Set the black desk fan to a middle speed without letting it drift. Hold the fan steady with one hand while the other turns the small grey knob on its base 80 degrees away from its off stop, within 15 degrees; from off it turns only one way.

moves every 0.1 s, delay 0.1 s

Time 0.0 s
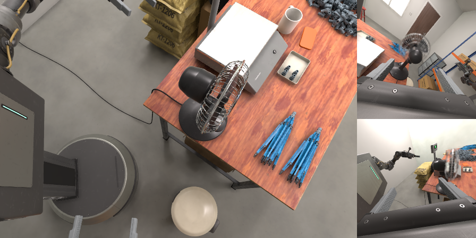C572 R464642235504516599600500496110e425663123 L476652386572514432443457430110e369671426

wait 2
R500499500 L500499500
Re502501499 Le501502502
Re503502499 Le502504503
Re504502498 Le503505503
Re504502498 Le503505503
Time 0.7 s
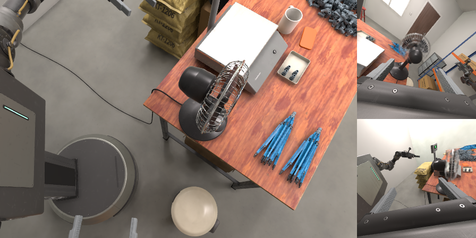C572 R464641235504516599600500496110e425663123 L476652386572514432443457430110e369672427

Re504503498 Le503506504
Re505503498 Le503506504
R500499500e505504498 L500499500e503506505
Re506504499 Le503507505
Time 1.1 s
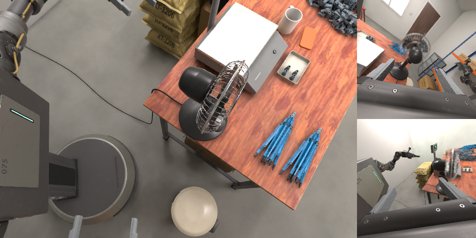C572 R465641235504516599600500496110e427664122 L476652386572514432443457430110e370674428

Re506506499 Le503506505
Re507508500 Le503506505
Re509510502 Le502505504
Re509511503 Le501504504
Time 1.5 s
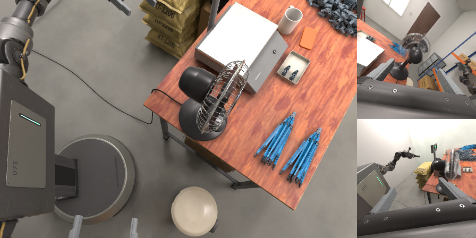C572 R465641235504516599600500496110e430667122 L476652386572514432443457430110e372677430

Re511513504 Le501503504
Re514516505 Le500503504
Re516517506 Le499502503
R500500500e514515506 L500500500e499500503
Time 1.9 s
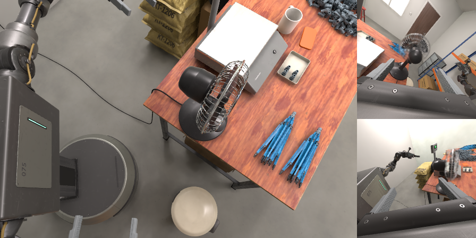C572 R465641235504516599600500496110e434672123 L476652386572514432443457430110e372678432

Re512512506 Le498500502
Re510509505 Le497499501
R500501500e508508504 Le497499501
Re506506503
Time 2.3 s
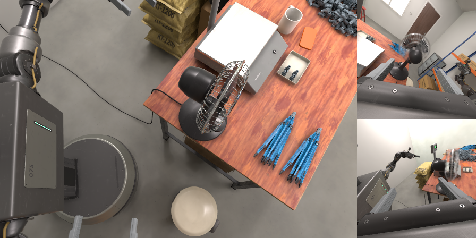C572 R465641235504516599600500496110e440677126 L476652386572514432443457430110e371678433

L500501500
hold
hold
hold
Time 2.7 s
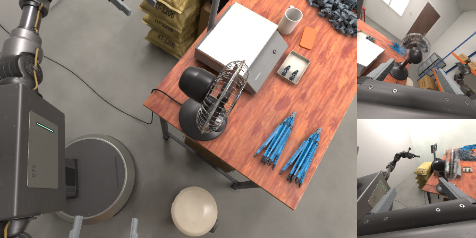C572 R465641235504516599600500496110e441679126 L476652386572514432443457430110e371678433

R509508507500499500460 L499502496502500501500
R519516514499498500460 L498504492505500502500
R529523520499498500460 L499506487508500503500
R535526524499497500460 L500508485509501504500
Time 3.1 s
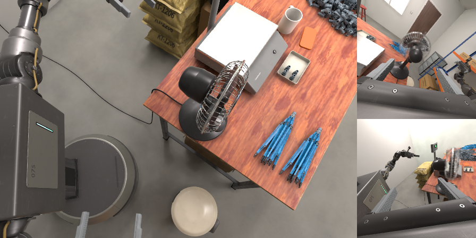C572 R468645237503517599600500497099e446681129 L475653384572517433443459429110e370676433

R537528526499497500460 L501507483510501505500
R538529526499497499472 L503507482510500505500
R539529525498498499500 L505508480510500505500
R539530525498498500500 L507508479510500504500
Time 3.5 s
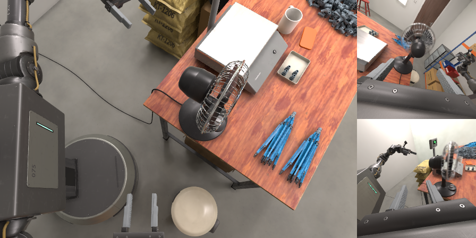C572 R483656248498518598600500502042e459687140 L475656377570531436445466424110e365655431

R539530526498498500500 L509508478510500504500
R538530526499497500500 L511507478510500504500
R537530526499497500500 L513506478510501505500
R537531526499498500500 L515506478510501505500
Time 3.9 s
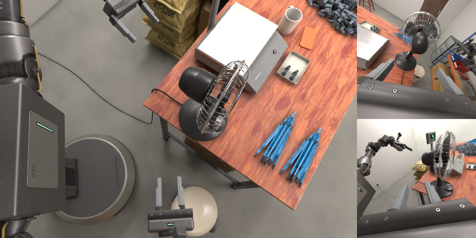C572 R500668258494520598600500507042e469691152 L479659368568544441447474419110e369635426

R537531527498498500500 L518506477510500505500
R536531527498498499500 L519506477510500504500
R534532527499498499500 L519504478510500504500
R533534528499498500500 L520503478510501504500
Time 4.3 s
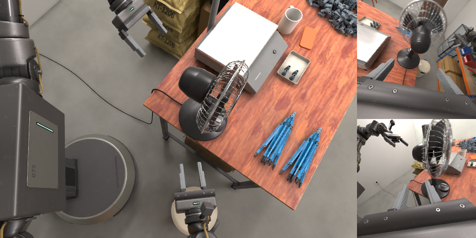C572 R515681269489522597599500511042e478692165 L486662359564557448448483416110e381617416

R531534528499498500500 L521503479510501504500e532475472
R530535529498498500500 L522503480510500504500e534484476
R528537531498498500500 L522502481509500505500e535490479
R524535531499498499500 L521500482509500505500e534492480
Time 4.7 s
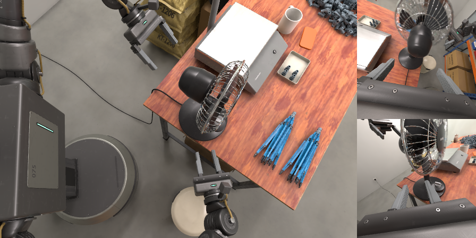C572 R528696281485524596599500515042e485691180 L495663349560568457448492415110e395606404

R519532527499498499500 L518500485508500504500e530494482
R514525520 L514499488507500502500e523497486
R508514511499500500500 L507499494504500501500
L502499498
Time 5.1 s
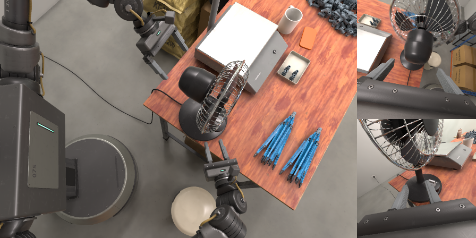C572 R536709292482525595598500519042e490689197 L503663343555576466448499415110e407604396

hold
hold
hold
R504504509499501500500 L507509497e510507503
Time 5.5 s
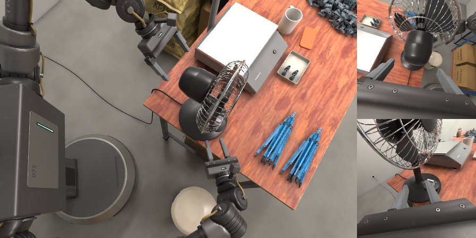C572 R537711293482526595598500518042e490688199 L503663342555577467448500415110e408603395

R507509519497502499500 L514519494e522515504
R510514530496503499500 L521529490500501500500e533523506
R513516535495503499500 L523532489e537528505
R513518538495504499500 L519527489e530523502
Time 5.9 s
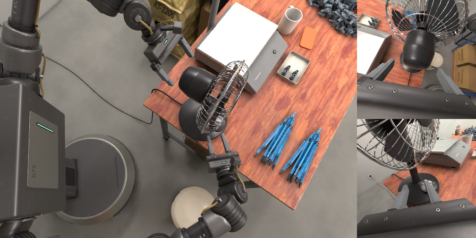C572 R539714300485529594599500516042e491687206 L508670340555577467448500415110e416609396

R512519537495504499500 L513518492
R508520532496504500500 L506507495
R506519528497503500500 L501502498500500500460
R504515519498502499500 L499500500500500500460
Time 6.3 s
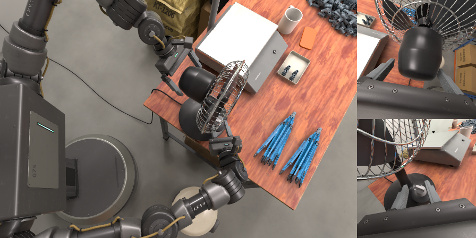C572 R544722315489535593599500512042e490684227 L514678336555577466447500415110e425615396

R502509512 L500500500500500500460
R501505504 L500499500500500500460
L500500500500500500460
L501500500500500500490
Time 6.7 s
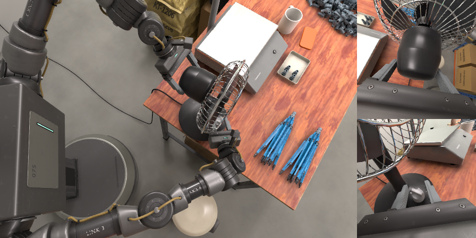C572 R545726320491537592599500510042e487685237 L514678336555577466447500415095e425615396

L501500500500500500490
L501500500500500500490
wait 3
R500500500499500500460
R500500500499500500460
R500500500500500500460
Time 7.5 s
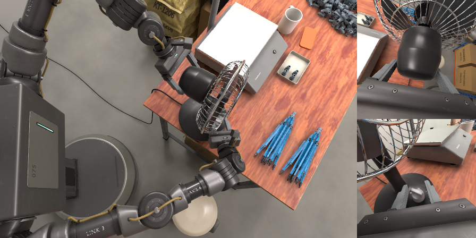C572 R545726320491538592600500510042e488685236 L514679336555577466447500415095e425615396

R500500500500500500468
hold
hold
R501501500500503500500
R502502501500506501500
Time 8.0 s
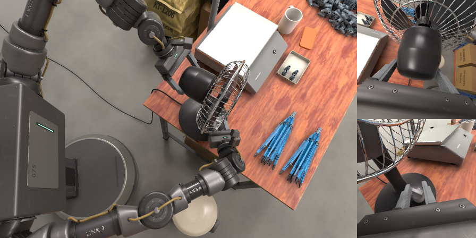C572 R545726321491538592599500510029e488685236 L514679336554577466447500415095e425615396

R501503501500510501500
R502502500500513500500
R503501499500515500500
R503501499500515500500e493538474
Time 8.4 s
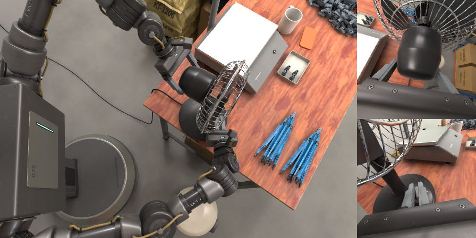C572 R546726321503538592600500497008e489692225 L514679336554577466447500415095e426615396

R503501499500516500500
R503501499501516500500
R503501499501514500500
R502501499501512500500 L501499501
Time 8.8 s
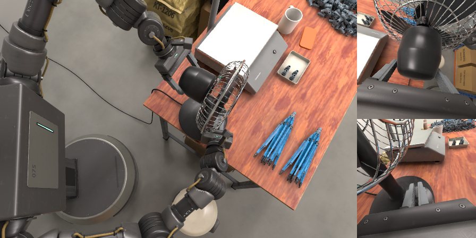C572 R547726321524539589597500474009e486706216 L514679336554577466447500415095e425615396

R502501499501508500500
hold
hold
hold
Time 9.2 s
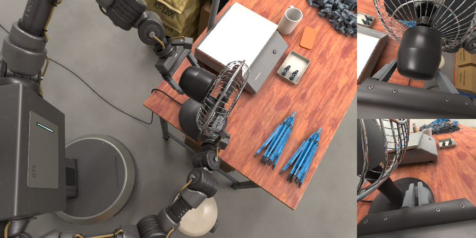C572 R547726320534538586593500463009e484711214 L514679336554577466447500415095e425615396

R501501499500501500533 L501499500500500500515
hold
hold
hold
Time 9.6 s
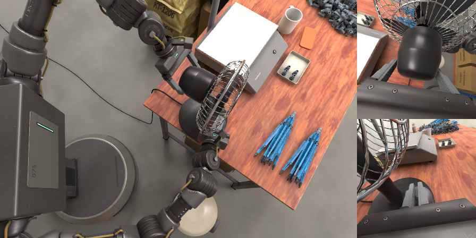C572 R547726320534538586593500463009e484711214 L514678336554577466447500415104e425615396

hold
hold
R499498497500499500528 L498498501
R498492489 L494492503
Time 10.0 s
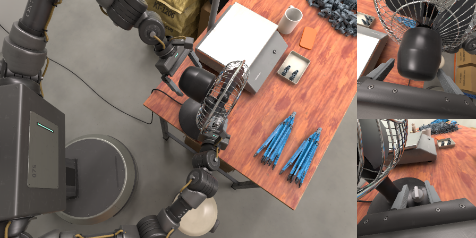C572 R547727320535538586593500462042e484711214 L514678336554577466447500415110e426615396

R500486479500498500500 L489486506
R504482470499497500500 L484479508
R509482465497495500500 L482476510
R513483464496493501500 L482475511
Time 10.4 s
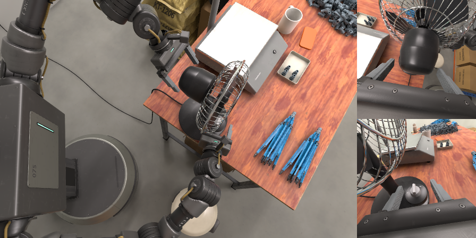C572 R548722312532539586594500465070e485708207 L510673339554577466447500415110e420613398

R517487464495492502500 L483476511
R520489464495492502500 L482475511
R520490467495492501500 L483477510500500500500
R517492473495493501500 L485480508e484498507
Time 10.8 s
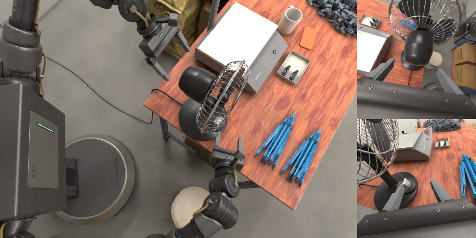C572 R554716297522545587597500475070e489695202 L503663343555577466447500415110e411609400

R513494481496495501500 L490486506
R507498491 L496493503
R502500497499499500500
L500500499
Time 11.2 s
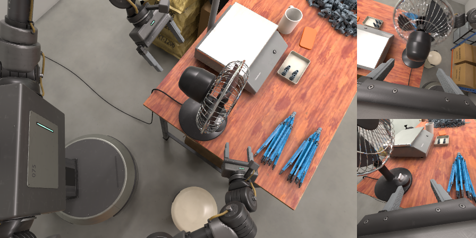C572 R559713289515549586598500482070e491682205 L498656346555577466447500415110e406609402

hold
hold
R500500501
hold
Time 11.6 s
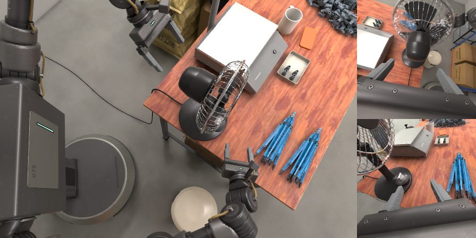C572 R560714288515550586599500483070e491682205 L498656346555577466447500415110e406609402

hold
hold
hold
hold
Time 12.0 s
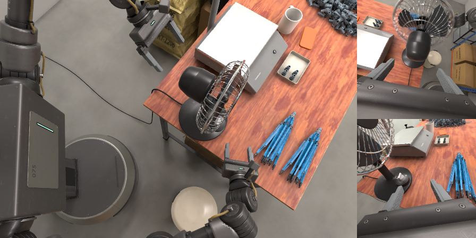C572 R560714288515550586599500483070e492682206 L498656346555577466447500415110e406609402

hold
hold
hold
hold
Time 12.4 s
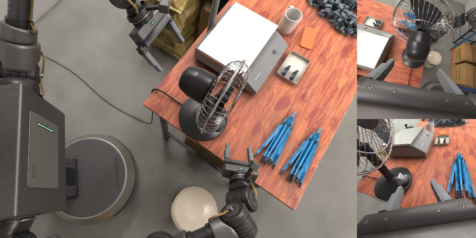C572 R560714288515550586599500483070e492682206 L498656346555577466447500415110e406609402

hold
hold
hold
hold
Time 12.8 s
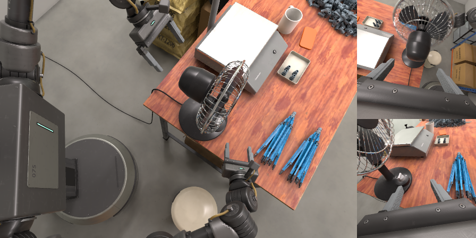C572 R560714288515550586599500483070e491682206 L498656346555577466447500415110e406609402

hold
hold
hold
hold
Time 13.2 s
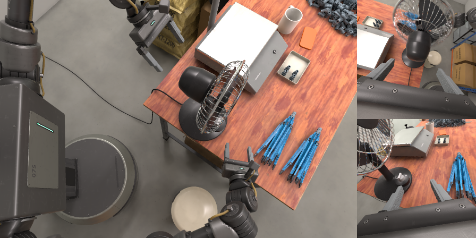C572 R560714288515550586599500483070e491682206 L498656346555577466447500415110e406609402

done
